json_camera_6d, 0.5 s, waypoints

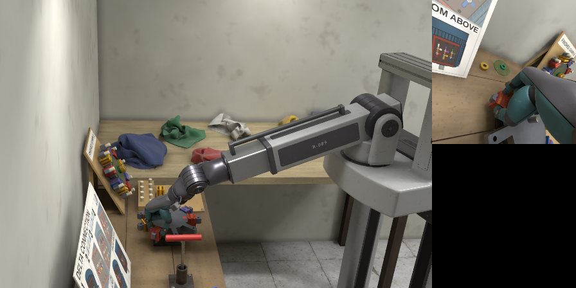R -185 267 1649, -7 91 40, -92 -22 33, 8, tips 15 27 122, 15 68 123, 7 33 70, -8 29 64, -17 31 56. Base. Camera 986, 7 -91 -40
{"arm": {"position": [-0.185, 0.267, 1.649], "rotation": [-0.388, 0.348, -0.853, -0.919, -0.216, 0.330], "gripper": 0.008, "thumb": [0.015, 0.027, 0.122], "index": [0.015, 0.068, 0.123], "middle": [0.007, 0.033, 0.070], "ring": [-0.008, 0.029, 0.064], "little": [-0.017, 0.031, 0.056]}, "base": [0.000, 0.000, 0.000]}

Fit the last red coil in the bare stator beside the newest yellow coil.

{"arm": {"position": [-0.181, 0.263, 1.658], "rotation": [-0.388, 0.350, -0.852, -0.919, -0.216, 0.330], "gripper": 0.000, "thumb": [0.016, 0.033, 0.120], "index": [0.016, 0.062, 0.122], "middle": [0.007, 0.032, 0.070], "ring": [-0.008, 0.029, 0.063], "little": [-0.016, 0.031, 0.057]}, "base": [0.000, 0.000, 0.000]}
